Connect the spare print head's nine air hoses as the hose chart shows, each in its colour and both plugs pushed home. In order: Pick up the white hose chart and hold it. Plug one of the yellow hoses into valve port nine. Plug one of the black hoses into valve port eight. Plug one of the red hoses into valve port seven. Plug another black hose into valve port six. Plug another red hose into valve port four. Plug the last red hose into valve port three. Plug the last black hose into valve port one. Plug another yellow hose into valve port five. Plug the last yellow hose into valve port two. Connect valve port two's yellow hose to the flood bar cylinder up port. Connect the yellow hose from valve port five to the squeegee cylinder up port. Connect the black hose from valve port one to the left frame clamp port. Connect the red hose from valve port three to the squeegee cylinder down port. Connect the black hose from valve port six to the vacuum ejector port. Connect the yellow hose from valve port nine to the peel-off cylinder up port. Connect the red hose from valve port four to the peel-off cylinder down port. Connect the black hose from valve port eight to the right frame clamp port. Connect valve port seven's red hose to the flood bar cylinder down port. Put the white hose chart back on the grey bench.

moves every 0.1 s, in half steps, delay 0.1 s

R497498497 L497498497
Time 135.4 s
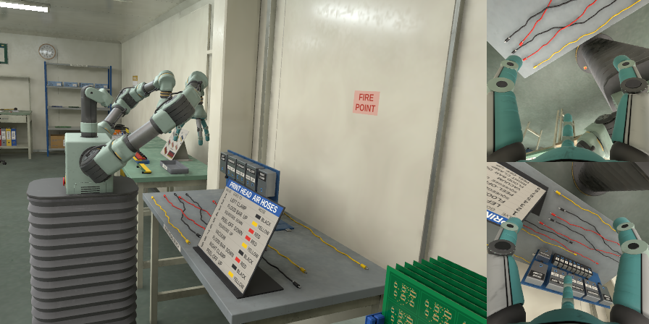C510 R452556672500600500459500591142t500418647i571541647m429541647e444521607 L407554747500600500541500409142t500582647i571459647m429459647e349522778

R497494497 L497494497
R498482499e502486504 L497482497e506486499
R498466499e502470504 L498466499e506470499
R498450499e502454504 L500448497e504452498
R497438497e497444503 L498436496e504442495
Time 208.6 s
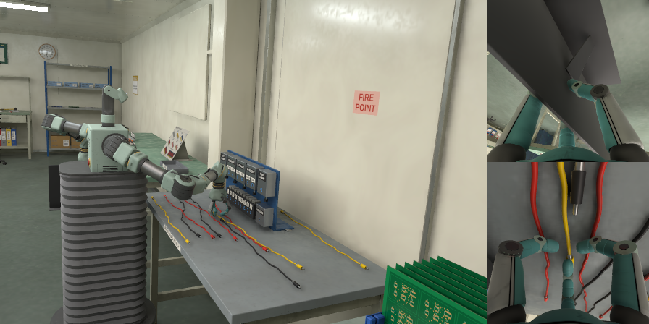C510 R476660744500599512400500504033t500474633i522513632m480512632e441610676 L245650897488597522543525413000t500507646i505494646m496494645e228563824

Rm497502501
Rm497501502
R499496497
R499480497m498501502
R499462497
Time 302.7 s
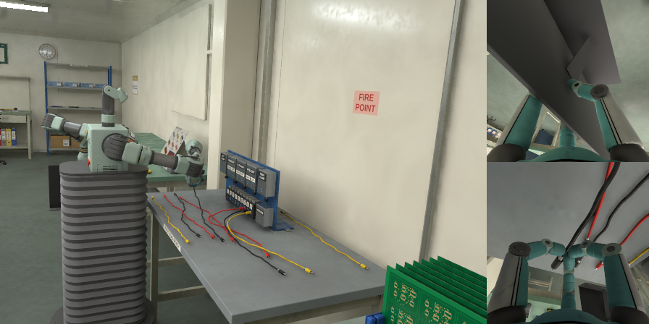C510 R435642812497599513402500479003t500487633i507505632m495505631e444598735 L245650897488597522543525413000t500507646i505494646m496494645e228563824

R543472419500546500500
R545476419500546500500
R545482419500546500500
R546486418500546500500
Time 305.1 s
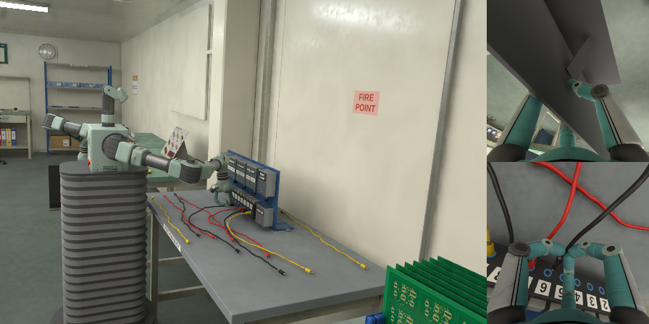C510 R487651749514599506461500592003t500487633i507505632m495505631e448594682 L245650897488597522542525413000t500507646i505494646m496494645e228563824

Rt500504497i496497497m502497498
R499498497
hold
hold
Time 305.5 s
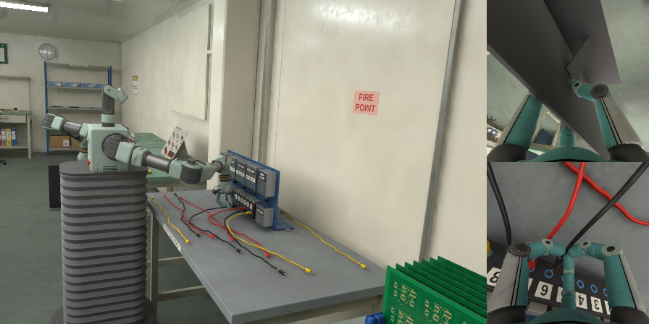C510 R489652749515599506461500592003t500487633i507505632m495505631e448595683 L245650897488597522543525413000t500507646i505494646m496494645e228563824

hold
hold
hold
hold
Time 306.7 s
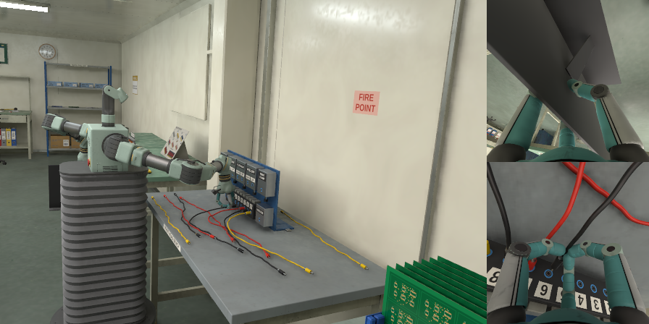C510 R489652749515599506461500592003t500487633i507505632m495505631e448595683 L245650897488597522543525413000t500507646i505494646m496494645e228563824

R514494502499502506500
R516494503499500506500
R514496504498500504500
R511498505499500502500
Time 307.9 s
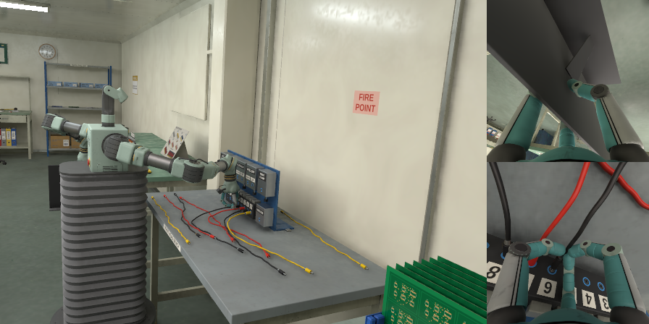C510 R494653752511599504462500592003t500487633i507505632m495505631e449594690 L245650897488597522543525413000t500507646i505494646m496494645e228563824

Rt500507496m505495496
Rt500508495i491494493m506494494
R507496499t500509495i490494493m507494494
Rt500509494i490493492m507494493
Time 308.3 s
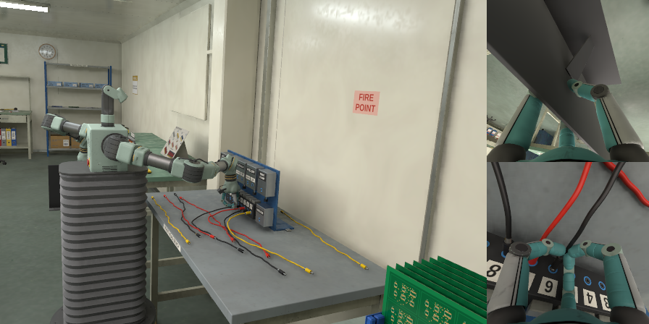C510 R494653752511599504462500592002t500487633i507505632m496504631e449594691 L245650897488597523543525413000t500507646i505494646m496494645e228563824

hold
hold
R507496499505500489500t500514490i484490486m513490487
R507496499510500478500t500519486i479487479m518487480
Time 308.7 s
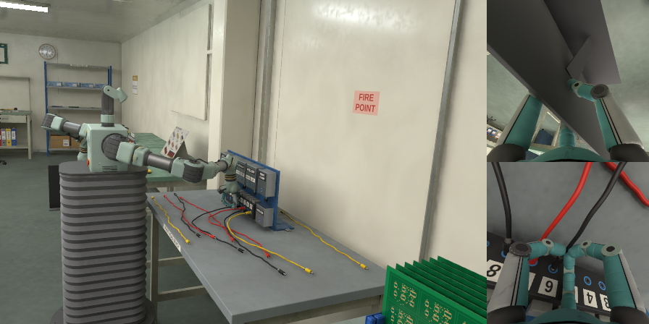C510 R495653752511599505462500592002t500488633i507505632m496505631e449594691 L245650897488597522543525413000t500507646i505494646m496494645e228563824

R507496499514502469500t500519485i478487478m519487479
R505498498517502466500i478486478
R507496499517500466500
R507496499517500468500
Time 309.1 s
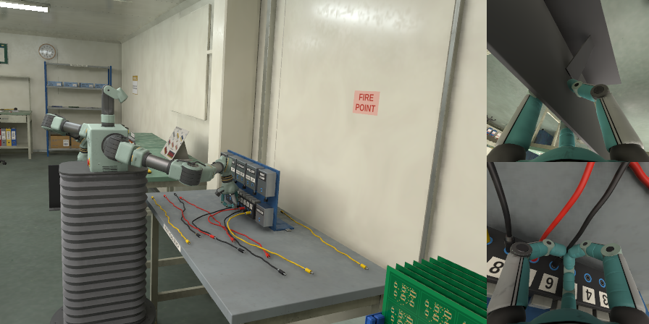C510 R495653753528595512462499592001t500488633i507505632m496504631e447598682 L245650897488597522543525413000t500507646i505494646m496494645e228563824

R511496500511500476500
R513494501
R516494503
R518494504
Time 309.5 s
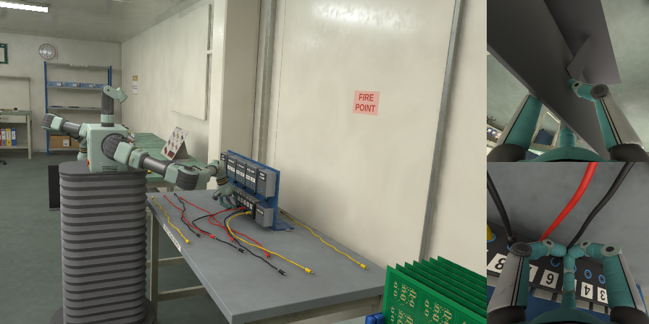C510 R496653753539591517462499592001t500489632i507505631m496504631e445600678 L245650897488597523543525413000t500507646i505494646m496494645e228563824

R520494505
R522494505
hold
hold
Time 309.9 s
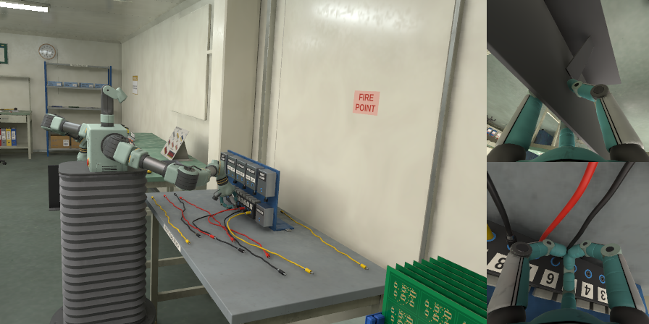C510 R497652753539590517462499592001t500489632i507505631m496504631e445600679 L245650897488597523543525413000t500507646i505494646m496494645e228563824

hold
hold
R508498501t500516488i481488482m516488482
R503498499t500507494i492494492m506494492
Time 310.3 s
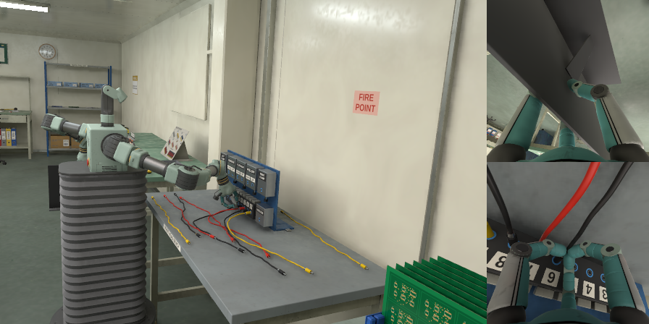C510 R497652753539590517462499592001t500489632i507505631m496504631e445600679 L245650897488597523543525413000t500507646i505494646m496494645e228563824

Rt500496499i505502499m492502500
R503498499t500492500i510505501m486505501
Rt500492501i512506503m485506503
Rt500492502m489505503
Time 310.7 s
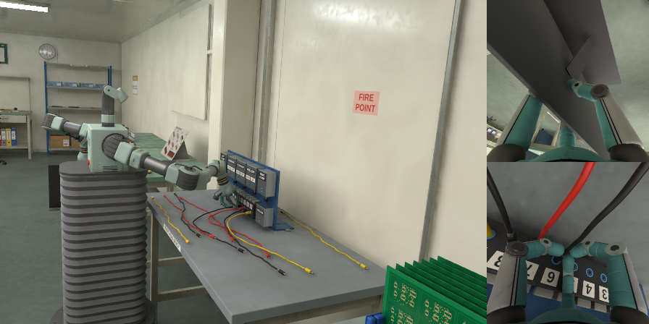C510 R497652754540590517462499592014t500484632i512508631m488507631e445600679 L245650897488597522543525413000t500507646i505494646m496494645e228563824

Ri503501501m495503501
hold
Rt500496501m497501501
Rt500497501m497501501
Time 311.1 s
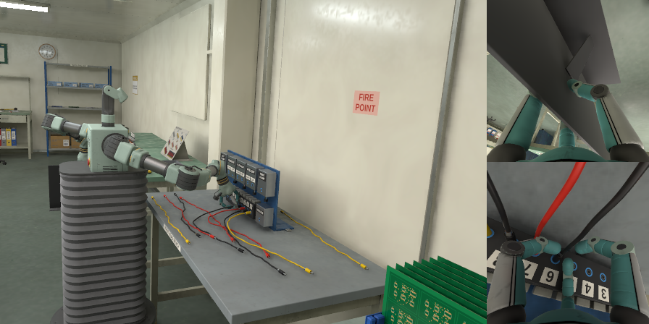C510 R497652754540590518461499592024t500480632i518510633m483510632e445600679 L245650897488597522543525413000t500507646i505494646m496494645e228563824

R497488492
R488470488
R474452480498500504500t500492501i504503500m493504501
R455442473497500507500t500495500m496502500
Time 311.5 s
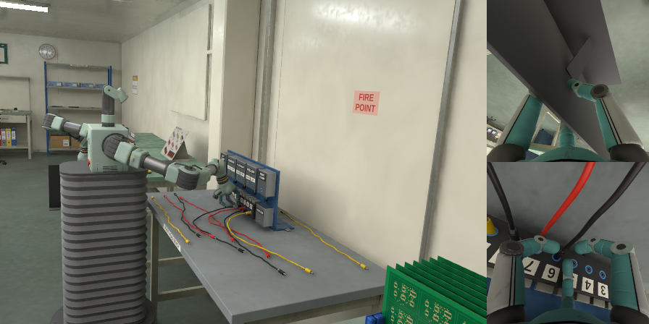C510 R496650753540590518462499592028t500477633i518510633m481511633e445599678 L245650897488597522542525413000t500507646i505494646m496494645e228563824

R433436470494498513500t500499500m498501500
R412434471492492518500
R403440482488482521500i501500500m501500500
R408456505489470519500
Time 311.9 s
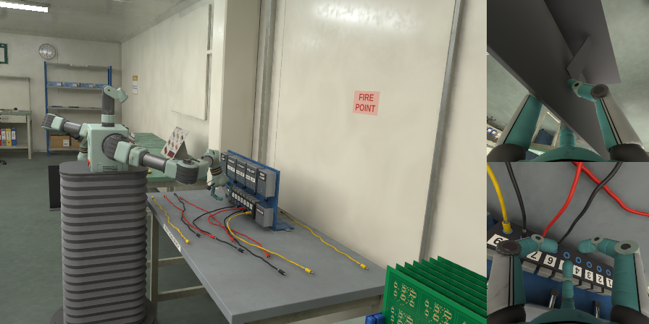C510 R484639749533593515459499591035t500474633i521513633m478513633e445592673 L245650897488597522543525413000t500507646i505494646m496494645e228563824

R420472526492462514500
R433484542493456510500
R441490548495454506500e512502536
R447492551496452505500e513510545
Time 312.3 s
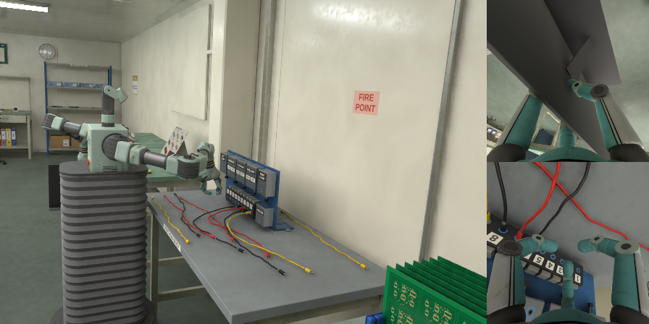C510 R470635754522596516440500580034t500475633i522513633m478513633e446587674 L245650897488597522543525413000t500507646i505494646m496494645e228563824

R448494553498452504500e512512547
R450494552498454504500
R450494552498454504500
R450494552497454503500
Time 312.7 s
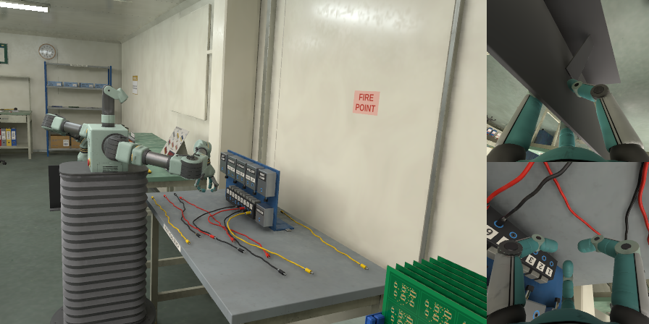C510 R461634763515597520420500560034t500475633i522513633m478513633e448588681 L245650897488597522543525413000t500507646i505494646m496494645e228563824

R450496552497454503500
R450496552497454503500
R450496552497454503500
R449494554496454500500
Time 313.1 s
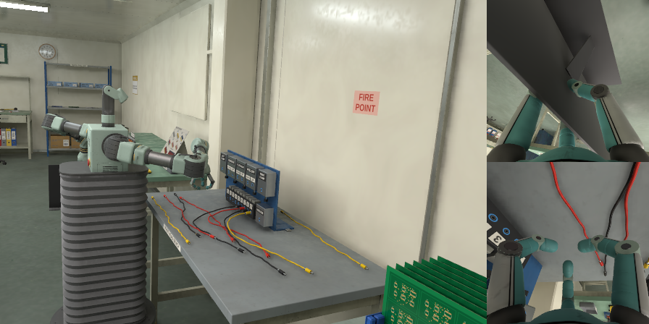C510 R452634773508598520407500536034t500475633i522513633m478513633e450589690 L245650897488597522543525413000t500507646i505494646m496494645e228563824

R448494553496454500500
R448494553496454500500
R450496552496454500500
R450496552497454501500e497508571
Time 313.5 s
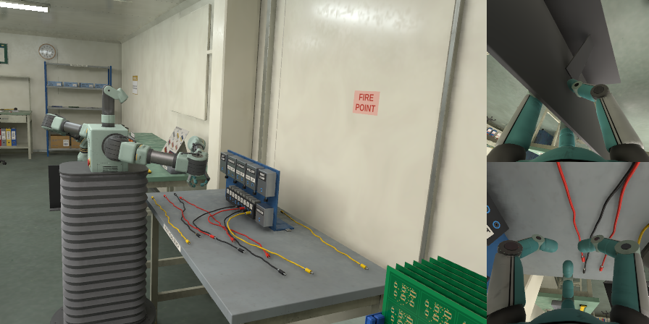C510 R443633783502598519400500509034t500475633i522513633m478513633e451588701 L245650897488597522543525413000t500507646i505494646m496494645e228563824

R449494554497454501500e494508576
R449494554496454500500e491508577
R449494554496454500500
R449494554496454498500
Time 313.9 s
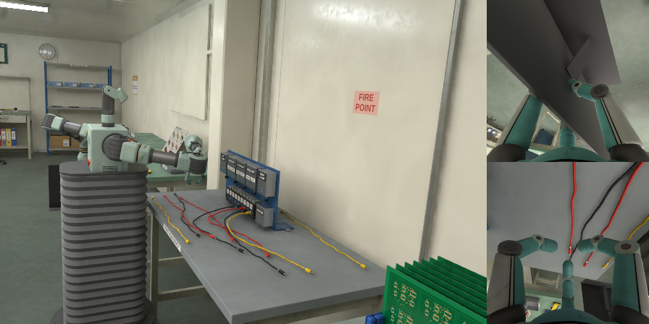C510 R435633792497599516402500482034t500475633i522513633m478513633e450589714 L245650897488597522543525413000t500507646i505494646m496494645e228563824

R450494552496454498500
R448496551496454498500
R452494549496456498500
R456494544499462497500
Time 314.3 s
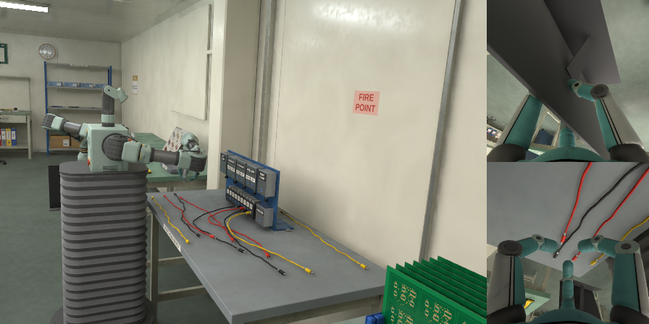C510 R426632802494599512411499455034t500475633i522513633m478513633e448589727 L245650897488597522543525413000t500507646i505494646m496494645e228563824

R468494532499472497500
R482496516500484500500
hold
hold
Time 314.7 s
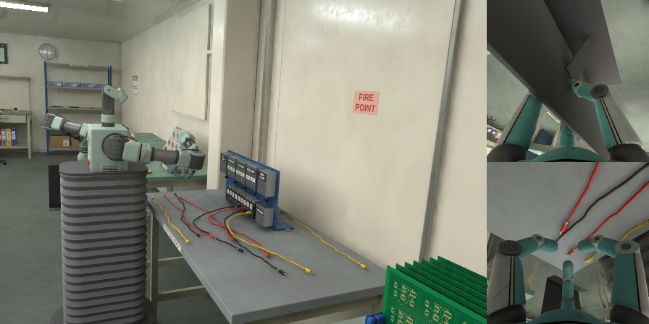C510 R421632808493599509419500442034t500475633i522513633m478513633e445589736 L245650897488597522543525413000t500507646i505494646m496494645e228563824

hold
hold
R500518496499500497500t500504500i496498500m504498500
R502542496495500496500t500502498i497498498m503498498
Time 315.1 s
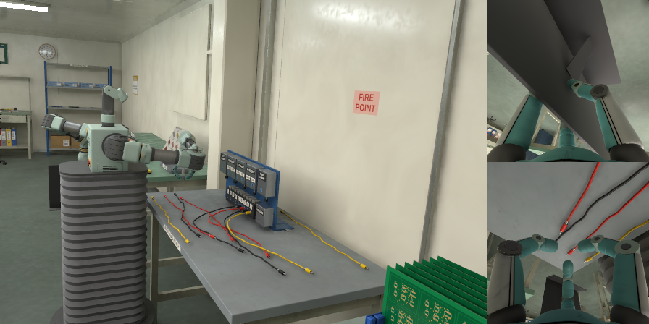C510 R421632808492599510419499442034t500475633i522512633m478513633e445589736 L245650897488597522543525413000t500507646i505494646m496494645e228563824

R503572497493498492500t500503500i497498500m503498500e484556510
R504594495491498491500t500502499i497498499m503498499
R503608497493498492500t500504498i494496497m506496497
R504610495493500492500t500500499i499499500m501499500
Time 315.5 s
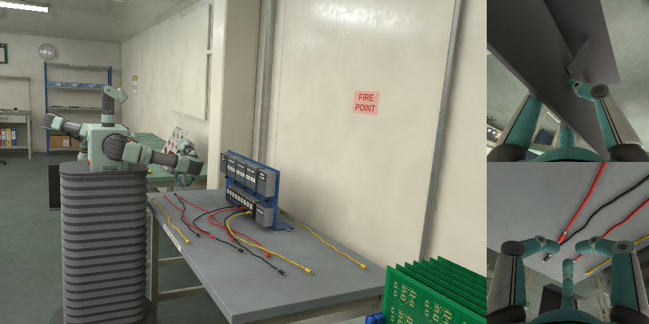C510 R422645808496600505419500441025t500479632i518510632m482510632e443596737 L245650897488597522543525413000t500507646i505494646m496494645e228563824

R502594496t500500501i502501501m498501501
R500574496i503502502m497502502
R499554497
R500540496
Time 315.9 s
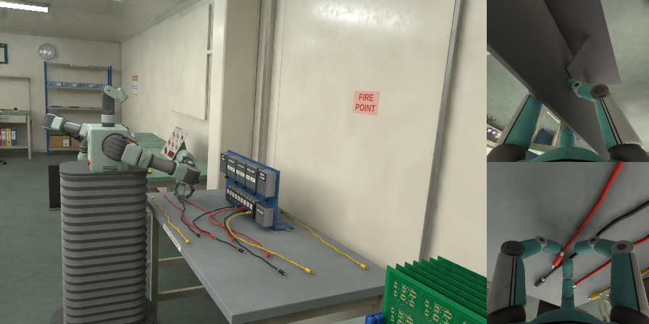C510 R422661807499600502419500441025t500479632i518510632m482510632e439608738 L245650897488597522543525413000t500507646i505494646m496494645e228563824

R500522496
Rt500505500i496498500m497501502
Rt500506500
R502514495498500499500m496502504
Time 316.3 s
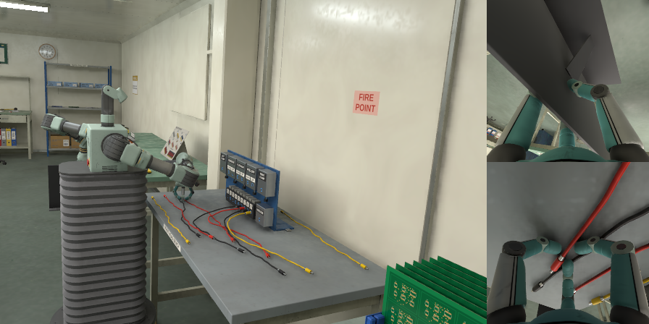C510 R422663808498600503419501441021t500482632i516509632m483510629e438611737 L245650897488597523543525413000t500507646i505494646m496494645e228563824

R502514495t500503500i497498501m496502504
Rt500503500i497498501
Rt500503501i497498501m496502504
Rt500503501i497498501m496502504
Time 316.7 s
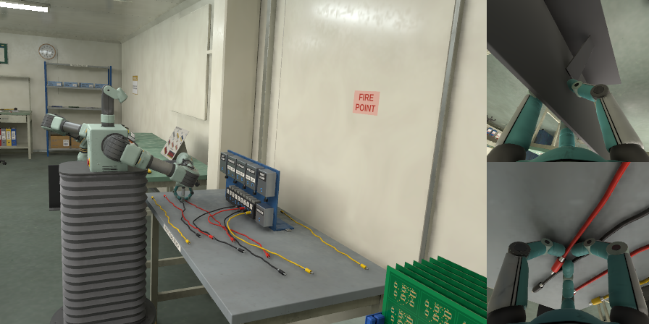C510 R422663808498600503419500441015t500487632i512507632m482511628e438611737 L245650897488597523543525413000t500507646i505494646m496494645e228563824

Rt500503501i497498501
Rt500504500i497498501m496502504
Ri497497501
Rt500501499i498498499m498500503
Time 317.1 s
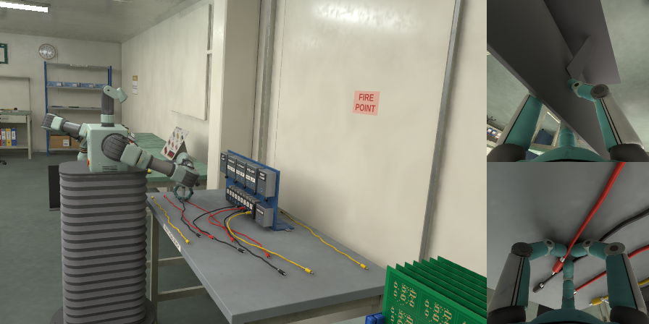C510 R422663808499600503419500441014t500489632i510507632m482512629e438611737 L245650897488597523543525413000t500507646i505494646m496494645e228563824

Rt500504497i494496496m503497501
Rt500507495i490493493m507495498
hold
Ri490494493
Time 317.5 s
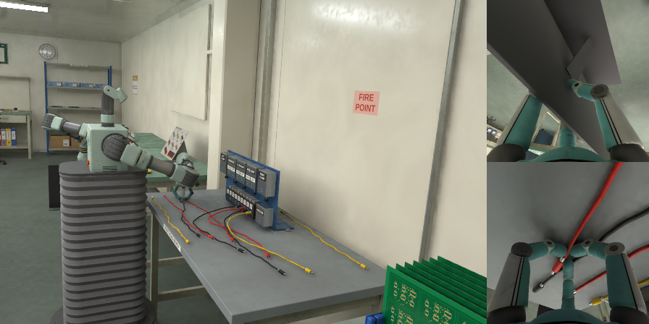C510 R422663808498600503419500441011t500489632i510506631m485510627e438611737 L245650897488597522543525413000t500507646i505494646m496494645e228563824

Rm503497500
R501510494
R501504494
R501494494
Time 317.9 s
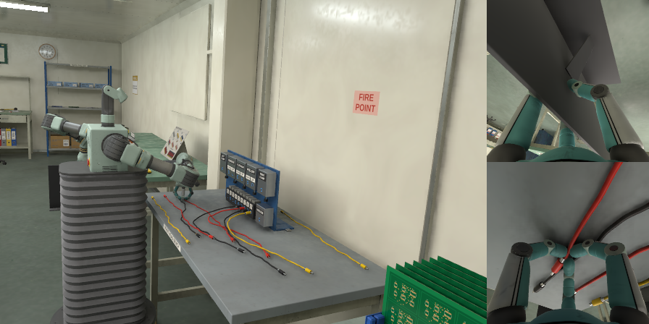C510 R422663808499600503419500441009t500490631i510506631m488509627e438611737 L245650897488597523543525413000t500507646i505494646m496494645e228563824

R501484494t500507496
R501472492e505486502
R501458492t500507496i491494494m500497500
R504450491t500504498i494496497m497499502
